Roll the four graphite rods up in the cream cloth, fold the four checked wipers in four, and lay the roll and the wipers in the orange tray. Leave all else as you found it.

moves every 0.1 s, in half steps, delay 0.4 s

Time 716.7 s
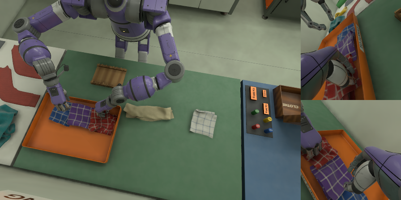C568 R390708328500600500524500403026t515526624i521568625m504567625r487568622e341667412 L433735325497599485599504511003t515461626i521437626m504449626r487449622e527670353

Lr500501500
L503508500i499507498m501505498r500501500
hold
hold
Lt500494498
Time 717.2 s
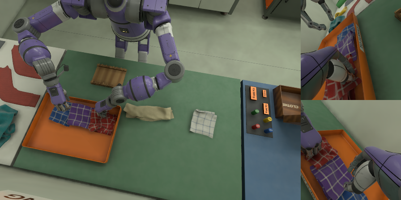C568 R390708328500600500524500403026t515526624i521568625m504567625r487568622e341667412 L433735325497599485599504511000t516451624i521440625m504452625r487452622e527670353

hold
L503508500
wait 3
L504502498503500500500
L502496497504500498500
L501486496504500498500
L498474496504500498500
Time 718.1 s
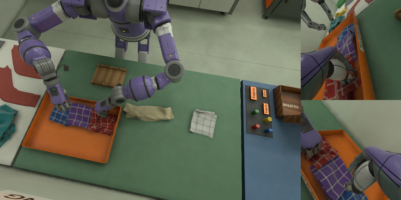C568 R390708328500600500524500403026t515526624i521568625m504567625r487568622e341667412 L433735325497599485599505510000t516451624i521441625m504455625r487452622e527670353

L498466496506500499500r500501500
L498462496507500497500
L499464494507500497500
L498468496506500499500t499505500i500502500m500495500r500496500
L500478497
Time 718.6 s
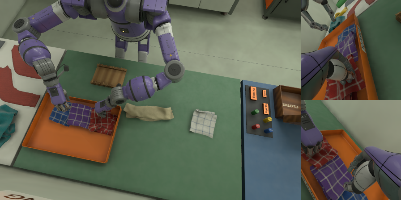C568 R390708328500600500524500403026t515526624i521568625m504567625r487568622e341667412 L433731324498599489599503511000t516450624i521441625m504455625r487453622e527668352

L498484499503498500500
Lt499500500i500503499m500498501
L500496500t499499500i500503499
hold
hold
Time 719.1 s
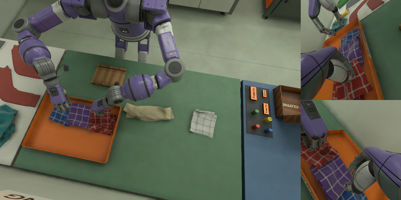C568 R390708328500600500524500403026t515526624i521568625m504567625r487568622e341667412 L432724323499600493599502511000t517453623i521441626m504453624r487450622e526664351

L502504501503508500500
L502506504503514500500t499505500i500500499m499494501r500496500
L503510507504520501500t499514501i500495500m500492501r500492500
L502514511506526502500t499517501i500492500m500480503r501489500
L503520510507526500500t499516501m500487501r501492499
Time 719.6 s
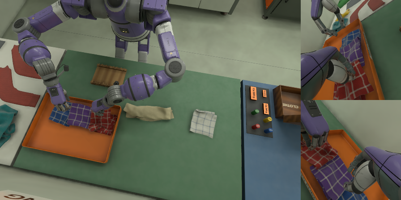C568 R390708328500600500524500403026t515526624i521568625m504567625r487568622e341667412 L433724323499600495600501508000t517452623i521441625m504452624r487449622e526664351

L501522508506522499500m500491500r500491500e486512500
L501528506504516501500m500497499
L500528503503510500500
L502526501
L500522500500502500500
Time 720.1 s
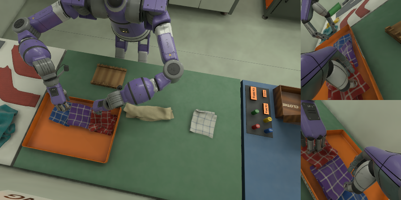C568 R390708328500600500524500403026t515526624i521568625m504567625r487568622e341667412 L433728326498600499599501488023t515472625i521434625m504434626r488435622e524668351

L500518500
L500514500
hold
hold
L500500500
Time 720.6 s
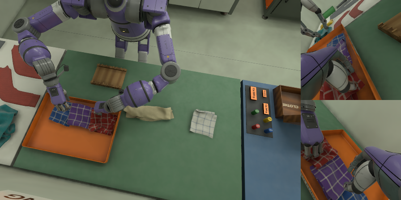C568 R390708328500600500524500403026t515526624i521568625m504567625r487568622e341667412 L433734326498600500599502484025t515473625i521433625m504433625r487433622e522672352

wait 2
L500502500
L500506500
L500508500
L500506500
L500506500
hold
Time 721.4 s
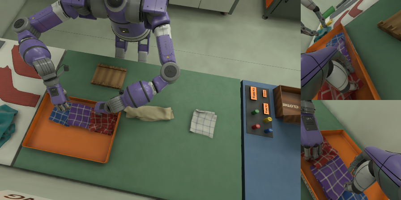C568 R390708328500600500524500403026t515526624i521568625m504567625r487568622e341667412 L433735326498600500599502485025t515473625i521433625m504433625r487433622e522673352

hold
L500508500
hold
L502506501
hold
Lt499501499
hold
Lm499500501
hold
Li500501500r500502500
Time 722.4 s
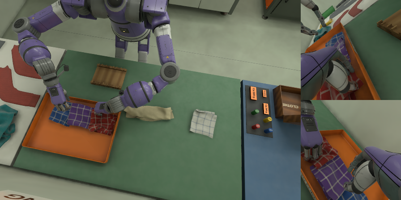C568 R390708328500600500524500403026t515526624i521568625m504567625r487568622e341667412 L433736326498600500599502485026t515474624i521433625m504433625r487433622e522673352

L503506500500500503500t501495499i500503499m500501499r500505500
L503508500502500504500t501492499i500505499
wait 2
Lt501496499m500501500r500502500
Lt500497500
Lt500499500i500499500
Li500498501m500500501
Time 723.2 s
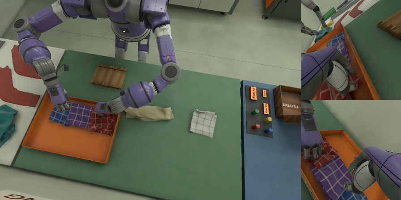C568 R391708328500600500524500403026t515526624i521568625m504567625r487568622e341667412 L434736326496600501599504485020t515471623i521438624m504434624r487438622e522674353

Lt500500501r500501500
hold
Lr500501500
Lt500499500i500501500m500501500r500502500
Lt500496499i500503500m500502500
Lt501492498i500505499m500503500
L499508502500500500500t501491498
L499506502i500503499m500503499r500501500
hold
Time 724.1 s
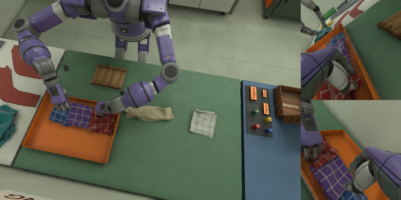C568 R390708328500600500524500403026t515526624i521568625m504567625r487568622e341667412 L433735326497600501599504485020t515471624i521438625m504436625r487441622e522674353

Li500502500r500501500
L500506500t500498500r500501500
hold
Lt500497499i500502499m501502500r500502500
L503508500t500497499
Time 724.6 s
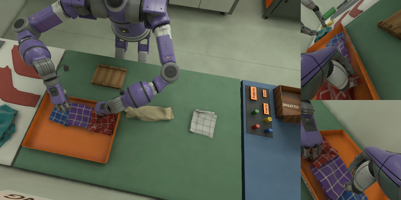C568 R390708328500600500524500403026t515526624i521568625m504567625r487568622e341667412 L433736326496600500599504485007t516463623i521443624m504439624r487443622e522674353

Lm500502500
hold
hold
hold
hold
hold
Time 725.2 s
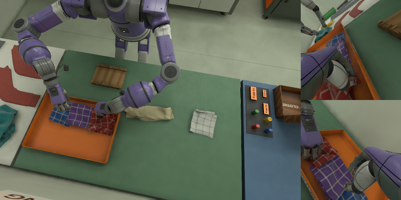C568 R390708328500600500524500403026t515526624i521568625m504567625r487568622e341667412 L433736326496600500599504485005t516462622i521444624m504441624r487444622e522674353

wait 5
L502508501
hold
hold
hold
Lt500493498i500503499m500503500
L503506500t501490497i499505499
hold
Lt501491497i499506498m500504499r500501500
Lr500502500
L503504500i500507498
Lt501491497
L502506501m501502500
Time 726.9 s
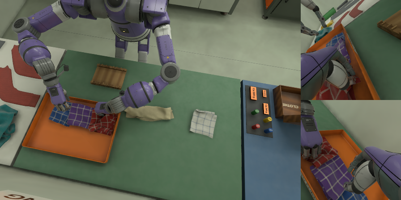C568 R390708328500600500524500403026t515526624i521568625m504567625r487568622e341667412 L433736326496600500599504484000t515459622i520445624m504443624r487445622e522674353

Lt501490497m501502500r500501500
Li500508498m500502500
Li500508497
Lt501489496i499509497m500503499r500502500
Lt501490496
L500502500t501491497i499508498
L501498498t501492497i500507498m500501500
L500488497m500501500
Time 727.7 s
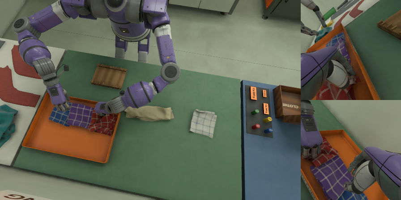C568 R390708328500600500524500403026t515526624i521568625m504567625r487568622e341667412 L433736326496600501599504485000t515458622i520445625m504446624r487449622e522674353

L500478497500498497500r500501500
L497468498t501492498
L498464496500498497500t501493498m500501500
L496464495501496498500
L497468498r500501500
L498474499
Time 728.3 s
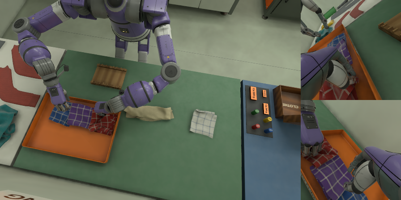C568 R390708328500600500524500403026t515526624i521568625m504567625r487568622e341667412 L433732326498600500599502485000t515458623i521445625m504447624r487450622e522671352

L498482499
L498490499500498500500
hold
hold
hold
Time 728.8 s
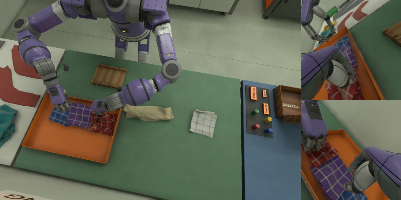C568 R390708328500600500524500403026t515526624i521568625m504567625r487568622e341667412 L433724325498600501599502487000t515458623i521445625m504447624r487451622e522668351

hold
hold
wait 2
R499500502 L501492498
R499500502500498500500 L501484496498500499500
R498498503 L502472494
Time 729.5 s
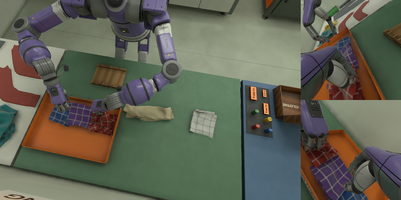C568 R390708328500600500524500403026t515526624i521568625m504567625r487568622e341667412 L432724325498600501599502488000t515458623i521445625m504447624r487451622e522667351

R495498504500498500500 L501466491e499474494
R495498507500496500500 L502456490501498498500
R494496508500496500500 L502450490
R494494508500496500500 L502444490500498497500
R494492508502494501500 L505444489
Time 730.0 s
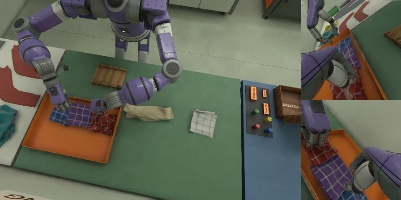C568 R390708328500600500526500403026t515526624i521568625m504567625r487568622e340667413 L433717323499600500599501488000t515458623i521445625m504447624r487451622e523664350

R496492509502494501500 L505442489500498500500
R495492511500494500500 L504444491500498500500
R495492511500494500500 L506444492500498500500
R495492511500494500500 L505444493500498500500e503466500
R495488511500494500500 L506444495500496500500
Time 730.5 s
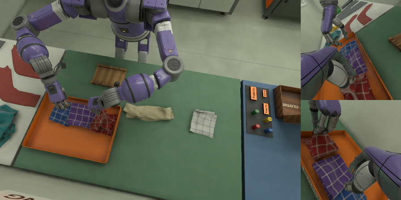C568 R388706331500600500530500405026t515526624i521568625m504567625r487568622e339665415 L434703321500600500600500490000t515458623i521445625m504447624r487451622e523657349

R495486514500492500500 L506444495
R495484514500490500500 L505444496500498503500
R494482515500490500500 L506444495501496506500
R494480515500490500500 L508444496501496506500
R496480517500490500500 L508444496501496506500
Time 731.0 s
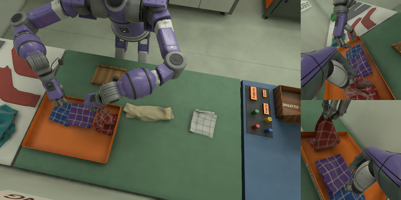C568 R387703334500600500536500407026t515526624i521568625m504567625r487568622e338663418 L435688319500600500600500492000t515458623i521445625m504447624r487451622e523650349

R496480517500490500500 L507444497500496507500
R496478517500490500500 L507444497500496507500e509472504
R497478515501490498500 L508444499500496507500
R497480515501492498500 L510444497500496507500
R498484513500492500500 L508446499501496508500
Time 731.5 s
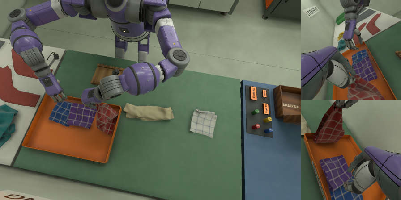C568 R386699338500600500544500410026t515526624i521568625m504567625r487568622e336661422 L437675318495600500600505496000t515458623i521445625m504447624r487451622e525645350

R499484512500492500500 L508444499500496507500
R498484510502494501500 L510444500500496507500
R498484510502494501500 L510444500500496507500
R499484512500494500500 L510444500500494507500
R500486510e498498506 L510446500500494507500e510476507
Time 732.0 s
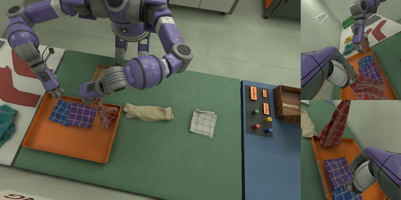C568 R385694341500600500551500414026t515526624i521568625m504567625r487568622e335659425 L439661318488599500599512499000t515458623i521445625m504447624r487451622e528639351

R499486509500496500500e498492506 L512444501500496507500e509474511
R499488509 L512444501501496508500
R500488507500496500500 L510452502500496507500
R501490506 L509460501500496507500
R501492506 L506470502499496504500
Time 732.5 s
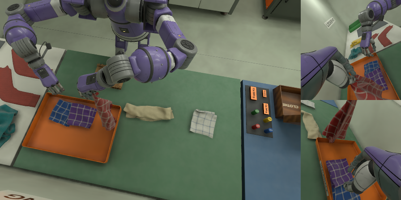C568 R385690344500600500554500416026t515526624i521568625m504567625r487568622e335657426 L441646318482598499598519503000t515457623i521445625m504447624r487451622e530633353

R500496503 L504480501500498503500
R499498502500498500500 L503488500
hold
L500500500
hold
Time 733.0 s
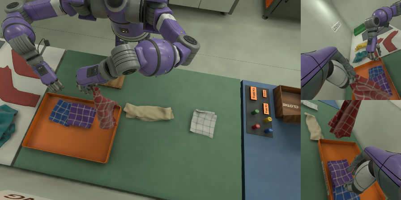C568 R385687346500600500556500417026t515526624i521568625m504567625r487568622e334656427 L443636318477597498597523507000t515457623i521445625m504447624r487451622e531631354

hold
hold
hold
hold
hold
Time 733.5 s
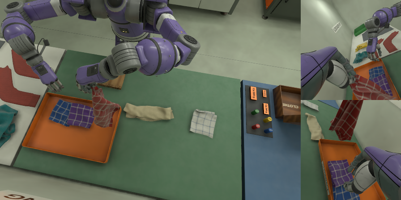C568 R385687346500600500557500418026t515526624i521568625m504567625r487568622e334656427 L443636318476597498597524506000t515457623i521445625m504447624r487451622e531630354

hold
hold
hold
hold
hold
